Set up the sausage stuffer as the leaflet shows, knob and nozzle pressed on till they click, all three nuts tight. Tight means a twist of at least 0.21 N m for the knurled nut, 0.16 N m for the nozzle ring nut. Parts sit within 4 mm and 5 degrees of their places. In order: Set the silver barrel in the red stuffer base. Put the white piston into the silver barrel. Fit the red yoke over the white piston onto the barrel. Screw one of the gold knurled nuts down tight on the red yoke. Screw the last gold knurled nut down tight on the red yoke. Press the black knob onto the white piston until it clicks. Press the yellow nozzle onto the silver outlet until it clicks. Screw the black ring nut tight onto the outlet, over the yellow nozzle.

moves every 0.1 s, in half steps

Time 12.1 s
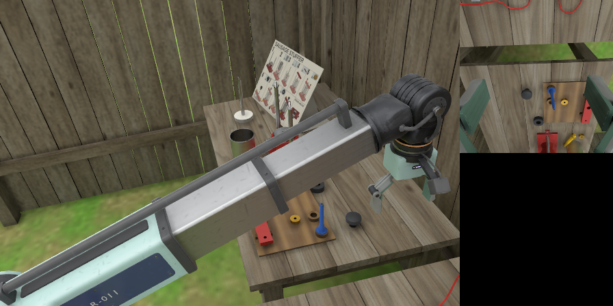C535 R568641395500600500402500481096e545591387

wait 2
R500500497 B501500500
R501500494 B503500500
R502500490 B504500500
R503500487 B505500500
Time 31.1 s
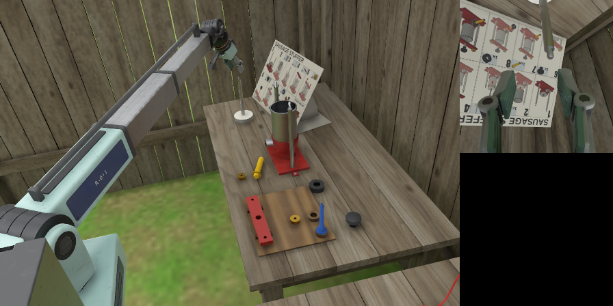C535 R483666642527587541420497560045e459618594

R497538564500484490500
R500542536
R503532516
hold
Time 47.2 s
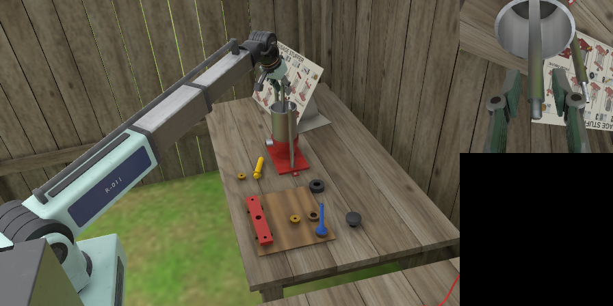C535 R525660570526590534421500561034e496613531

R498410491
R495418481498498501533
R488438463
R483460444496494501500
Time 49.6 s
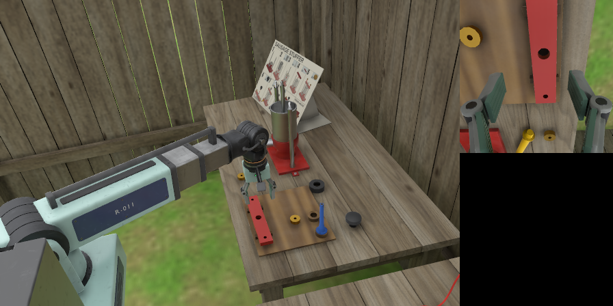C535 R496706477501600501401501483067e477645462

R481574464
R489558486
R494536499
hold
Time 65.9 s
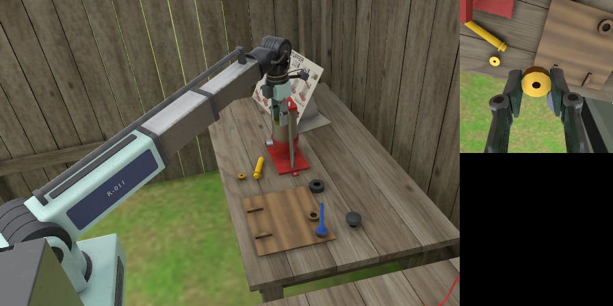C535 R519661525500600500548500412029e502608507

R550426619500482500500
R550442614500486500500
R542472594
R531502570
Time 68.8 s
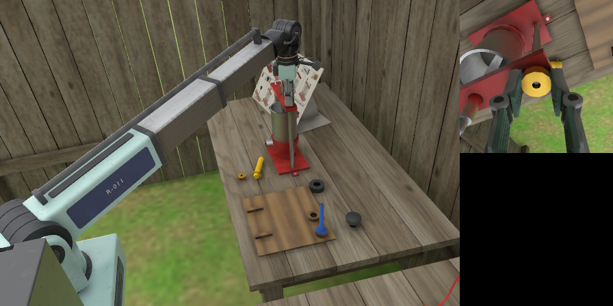C535 R529660548500600500467500406029e513606529

R499504498500666500500
R499504498500668500500
R500504500500668500500
R500504500500668500500
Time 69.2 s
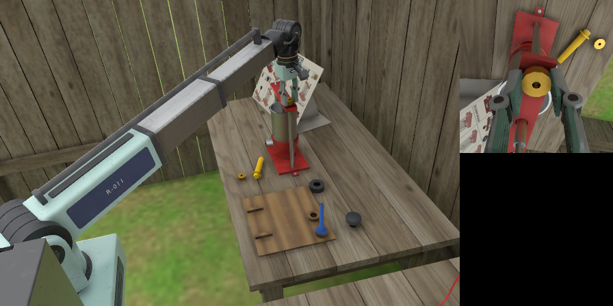C535 R529660548500600500407500464029e513606529

R500504500500666500500
R500504500500666500500
R500504500500666500500
R500504500500668500500
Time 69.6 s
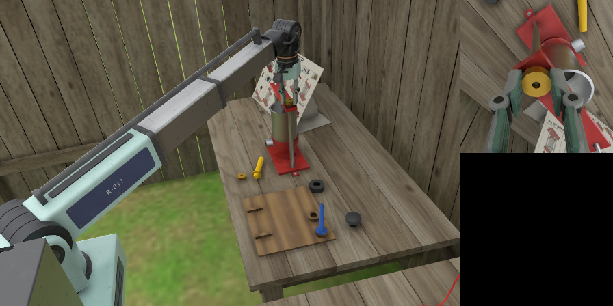C535 R529660548500600500412500548029e513607529

R500504500500668500500
R501504502500668500500
R501504502500666500500
R501504502500666500500
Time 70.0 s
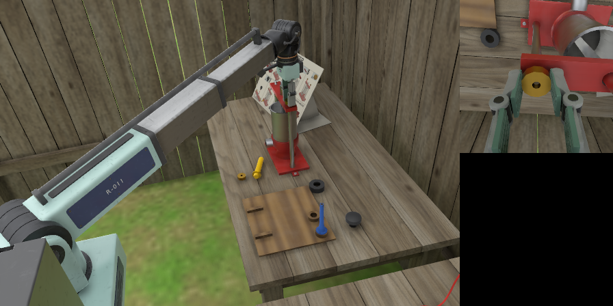C535 R529660548500600500481500598029e513607529

R501504502500666500500
R503504500500666500500
R503504500500668500500
R503504500500668500500
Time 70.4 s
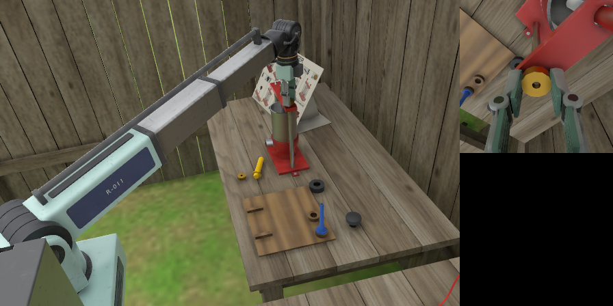C535 R529660548500600500562500578029e513607529

R502504499500668500500
R502504499500666500500
R502504499500666500500
R502504499500658500500
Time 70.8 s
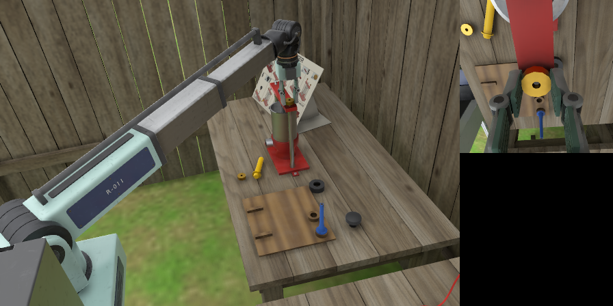C535 R529660548500600500600500502029e513607529

R502504499500620500500
hold
hold
hold
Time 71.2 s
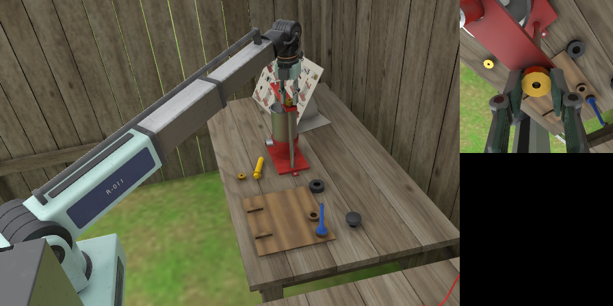C535 R529660548500600500589500454029e513607529

hold
hold
R502504499500484500514
R502504499500462500500
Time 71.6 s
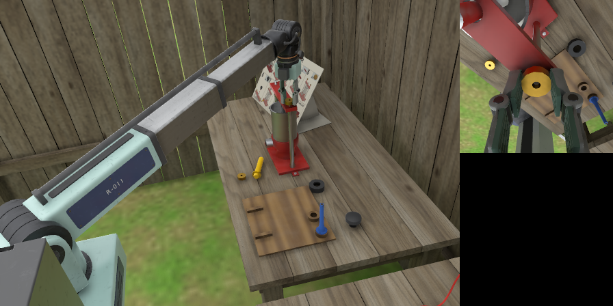C535 R529660548500600500588500453029e513607529

R500504500500420500500
R500502500500384500500
R498500501500356500500
R498500501500342500500
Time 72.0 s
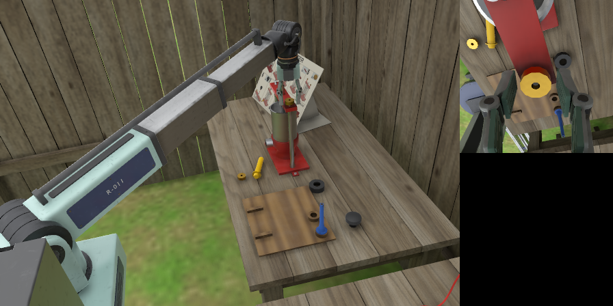C535 R529661548500600500600500502043e513607529

R500500500500338500500
R499500498500336500500
R499500498500334500500
R499500498500334500500
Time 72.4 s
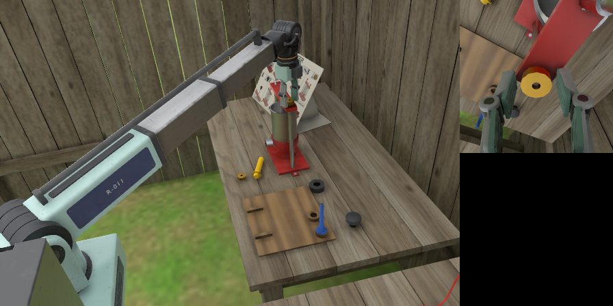C535 R529661548500600500564500577043e513607529

R500500500500334500500
R500500500500334500500
R500500500500334500500
R500500500500334500500
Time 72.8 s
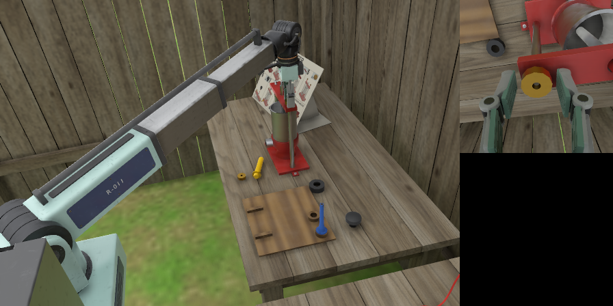C535 R529661548500600500482500598043e513607529

R500500500500334500500
R500500500500334500500
R500500500500334500500
R502500499500334500500
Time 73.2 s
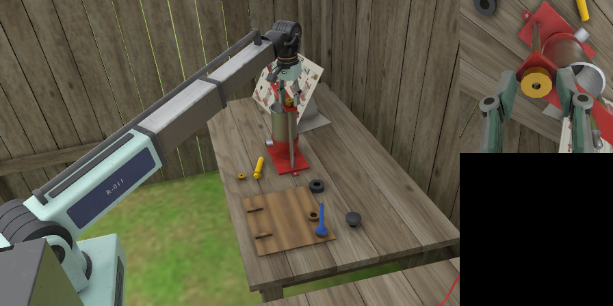C535 R529661548500600500413500549043e513607529

R502500499500334500500
R502500499500334500500
R500500500500334500500
R500500500500336500500
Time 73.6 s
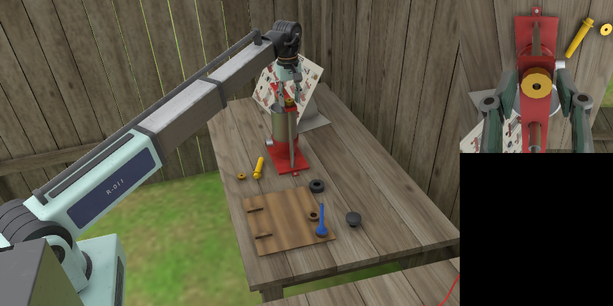C535 R529661547500600500406500465043e513607529

R500500500500336500500
R500500500500334500500
R500500500500334500500
R501500502500334500500
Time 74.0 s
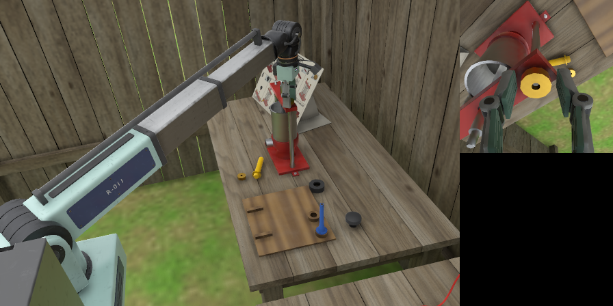C535 R529661547500600500467500406043e513607529

R501500502500334500500
R501500502500342500500
R500500500500382500500
hold
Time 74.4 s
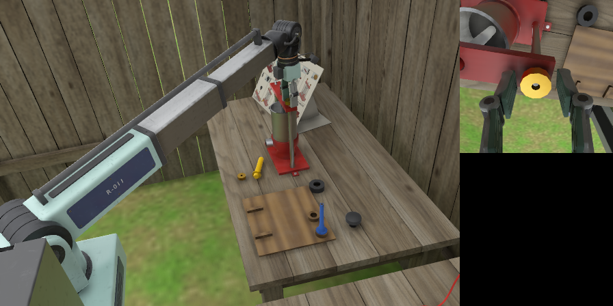C535 R529660548500600500546500411043e513607529

hold
hold
hold
hold
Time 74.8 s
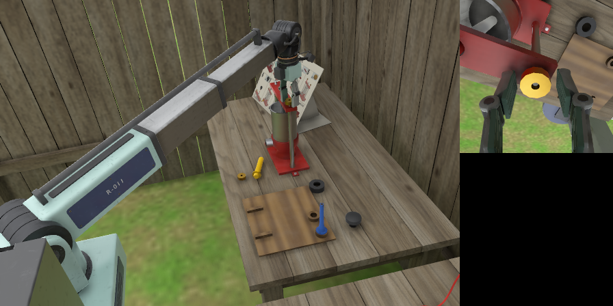C535 R529660548500600500557500418043e513607529

R500500500500516500460
R500500500500538500460
R500500500500580500460
R502502499500616500500
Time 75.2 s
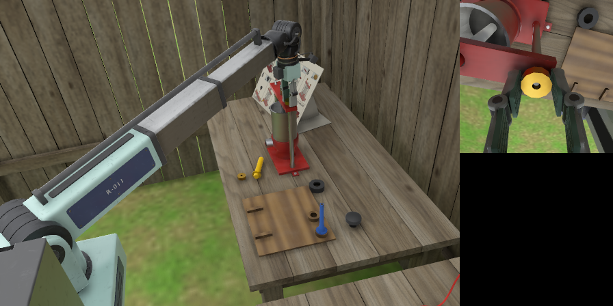C535 R529660548500600500537500407031e513607529

R502502499500644500500
R500502497500658500500
R499502498500664500500
R499502498500666500500
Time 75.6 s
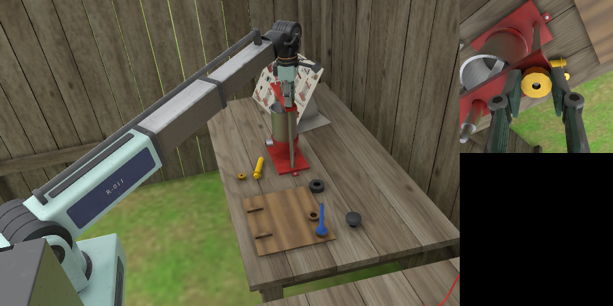C535 R529661548500600500458500409031e513607529

R499502498500666500500
R500502500500666500500
R500502500500666500500
R500500500500666500500
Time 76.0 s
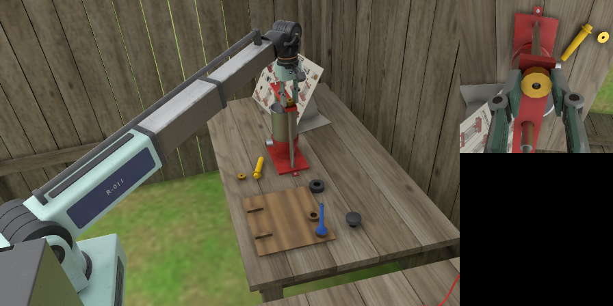C535 R529661548500600500403500474031e513607529

R500500500500666500500
R500500500500666500500
R500500500500666500500
R500500500500666500500
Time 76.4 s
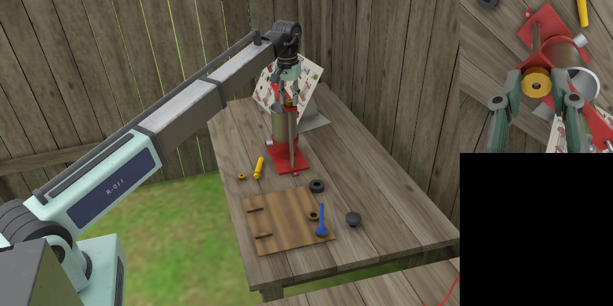C535 R529661548500600500418500558031e513607529

R500500500500666500500
R500500500500666500500
R500500500500666500500
R500500500500666500500
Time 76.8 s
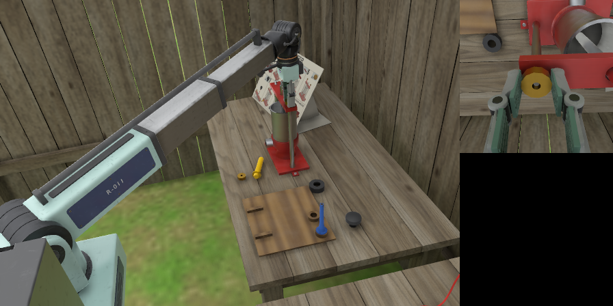C535 R529661548500600500492500600031e512607529

R501500502500666500500
R501500502500666500500
R501500502500666500500
R503500500500666500500
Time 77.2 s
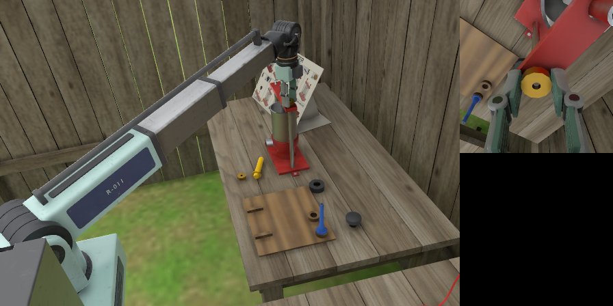C535 R529661548500600500571500570031e512607529

R502500499500666500500
R502500499500666500500
R502500499500666500500
R502500499500658500500
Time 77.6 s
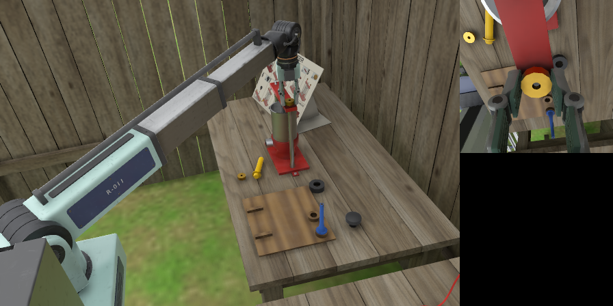C535 R529661548500600500600500491031e512607529

R502500499500618500500
hold
hold
hold
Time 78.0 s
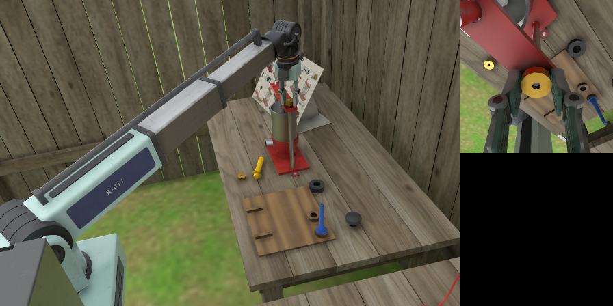C535 R529661548500600500588500453031e512607529

R502500499500504500500
hold
hold
hold
R502500499500482500512
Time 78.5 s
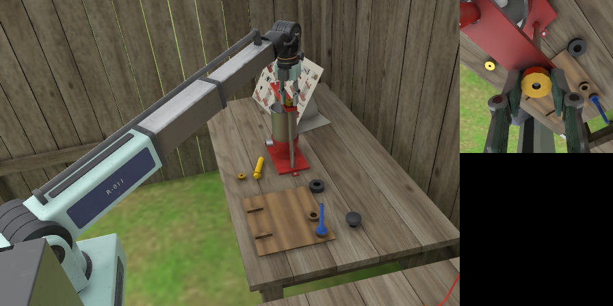C535 R529661548500600500587500451031e512607529

R502500499500458500500
R500500500500416500500
R498500501500378500500
R498500501500352500500
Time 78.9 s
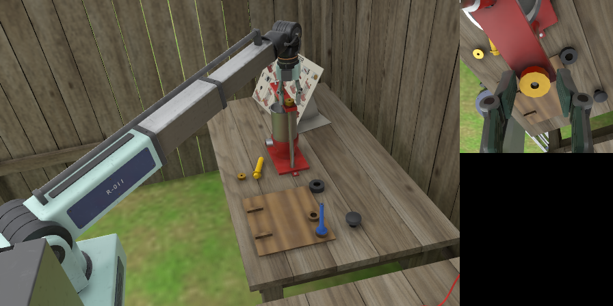C535 R529661548500600500599500483043e513607529

R498500501500338500500
R498500501500332500500
R498500501500330500500
R500500500500330500500
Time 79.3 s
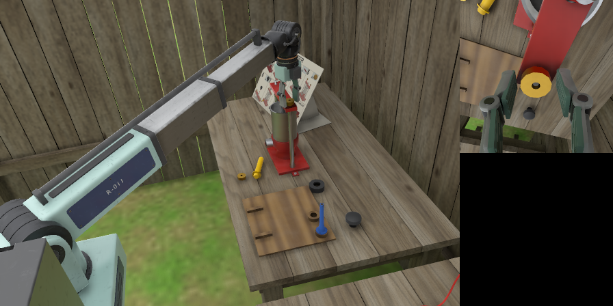C535 R529661548500600500577500564043e512607529

R499500498498330501500
R499500498498330501500
R499500498500330500500
R500500500500330500500
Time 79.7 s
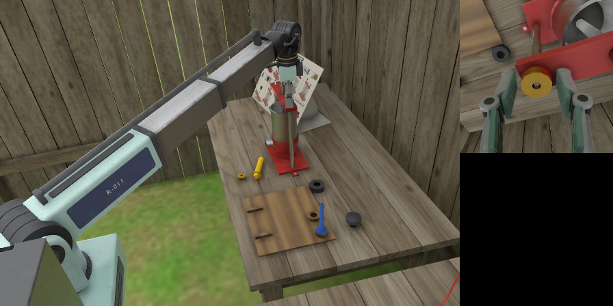C535 R529661548500600500498500600043e512607529

R500500500500330500500
R502500499500330500500
R502500499500330500500
R502500499500330500500
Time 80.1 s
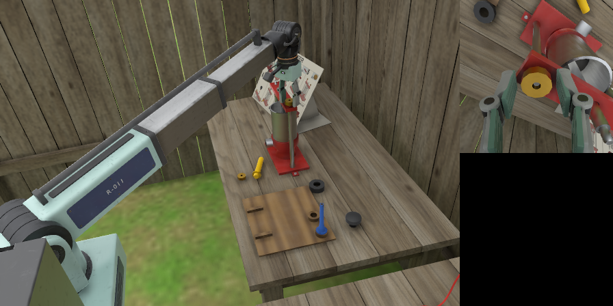C535 R529661548500600500421500561043e512607529

R500500500500330500500
R500500500500330500500
R500500500500330500500
R500500500500330500500
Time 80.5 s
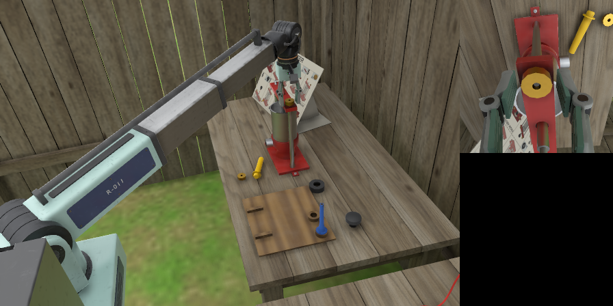C535 R529661548500600500403500476043e513607529

R500500500500328500500
R500500500500328500500
R500500500500340500460
R500500500500398500460
